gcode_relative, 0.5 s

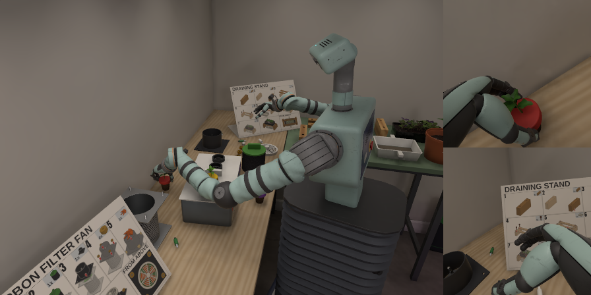R 513 -381 190, 66 38 -64, 50 -87 0, 66, tips 13 0 105, 18 79 105, 3 79 105. L 684 186 54, 9 -33 -94, -97 -26 0, 50, tips 13 -8 105, 20 -71 106, 5 -70 106. Base. Camera -124 1075 829, 45 -76 -47, -87 -50 -1

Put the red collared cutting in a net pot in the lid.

T1 G91 G1 X0.0 Y0.0 Z0.0 A0.0 B0.0 C0.0 S66.4
T2 G91 G1 X0.0 Y0.0 Z0.0 A0.0 B0.0 C0.0 S31.9
T2 M100 (thumb) 0.2 -4.2 -0.5
T2 M100 (index) 0.0 1.1 -0.5
T2 M100 (middle) 0.0 2.7 -1.4
